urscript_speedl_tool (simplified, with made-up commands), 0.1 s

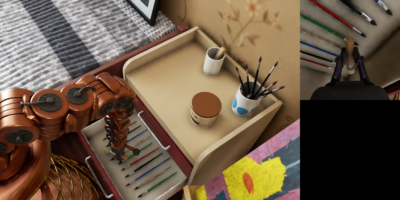R -131 1320 568, -2 100 -4, -39 -4 -92, 19. Camera 1369, 1 83 56, 100 -1 0

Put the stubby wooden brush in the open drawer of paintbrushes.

speedl(in_tool([-0.003, -0.001, 0.006, 0.00, 0.00, 0.00]), a=5)
rq_move(255)
